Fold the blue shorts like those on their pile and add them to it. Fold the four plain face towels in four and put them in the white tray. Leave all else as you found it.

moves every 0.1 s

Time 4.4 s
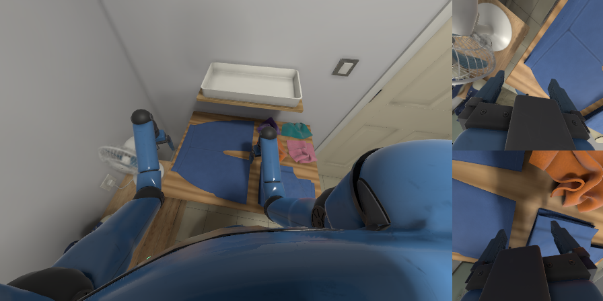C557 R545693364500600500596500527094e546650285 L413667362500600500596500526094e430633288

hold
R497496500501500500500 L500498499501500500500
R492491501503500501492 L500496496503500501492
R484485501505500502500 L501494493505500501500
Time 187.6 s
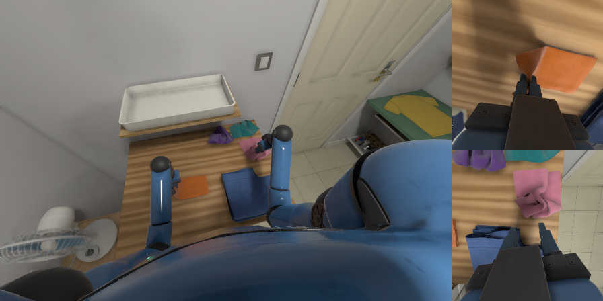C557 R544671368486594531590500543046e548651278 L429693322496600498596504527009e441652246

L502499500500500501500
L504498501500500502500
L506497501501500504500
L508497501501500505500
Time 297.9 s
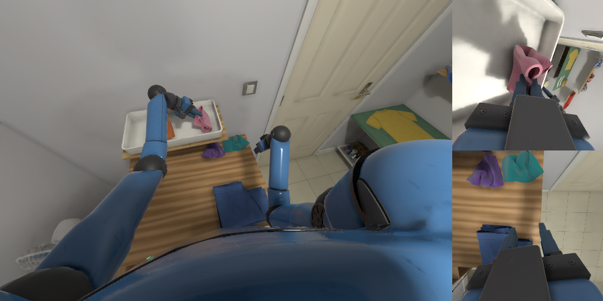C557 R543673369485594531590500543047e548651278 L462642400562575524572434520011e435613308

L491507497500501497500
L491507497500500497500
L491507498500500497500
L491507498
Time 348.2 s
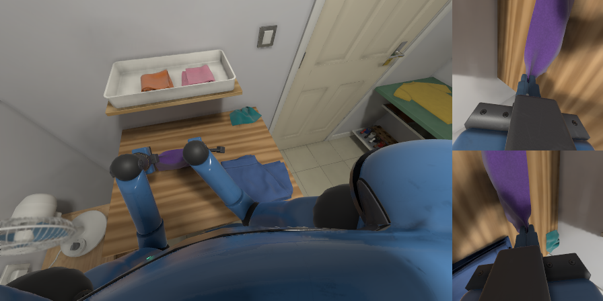C557 R465641348484579559478439576005e523648279 L419640335484579560521562424004e440652246

R500500500501501501500
R500498500 L500498500
R500494500500500500500e500494500 L500494500e500494501
R500487500e500486500 L500487500e500486500
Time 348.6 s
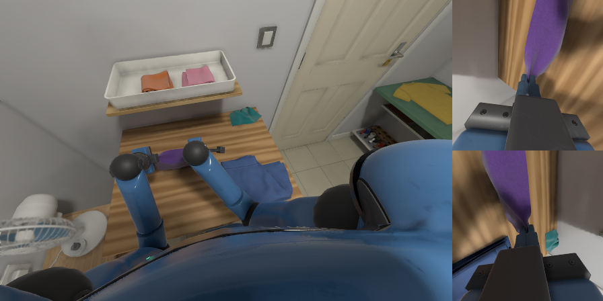C557 R465641348484579559478439576005e523649279 L419640335484579560521562424004e440652247

R500480500e500481500 L500480500e500480501
R500475499e498478501 L501475499e499479504
R501474499e497478502 L501474499e499479505
R500477500e499480501 L500478500e500480503
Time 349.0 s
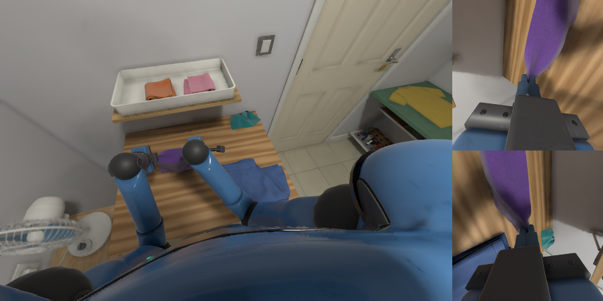C557 R465639348484579559478439576005e522649279 L419638335484579560521562424004e440652248

R500482501e501481500 L500482500e500481499
R500482500e501481499 L500482500e500481499
R500481499e501481499 L500481500e500480500
R500480499e500480500 L500480500e500480501
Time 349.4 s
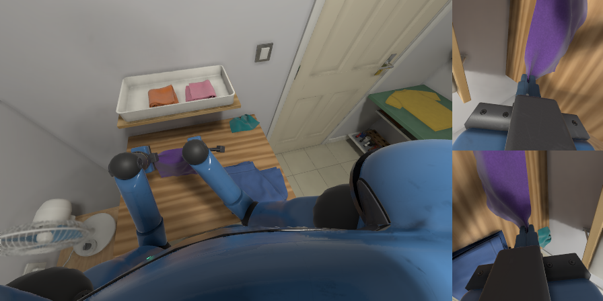C557 R465639348484579559478439576005e522649279 L419638335484579560521562424004e440652248

R500480500e500480500 L500480499e500480500
R500480500e500480500 L500480499e500480500
R500481500e501481500 L500481500e500480500
R500484500e502481498 L500484500e501481497
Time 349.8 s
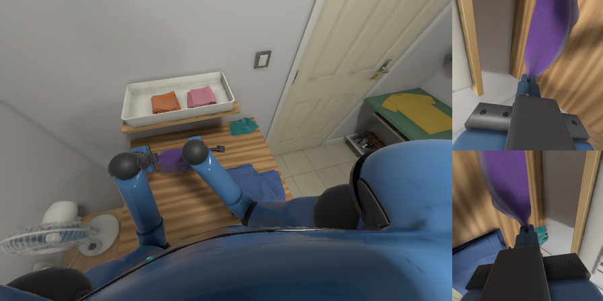C557 R465639348484579559478439576005e522649279 L419638335484579560521562424004e440652248

R501489500e504484497 L500489500e501483494
hold
hold
hold
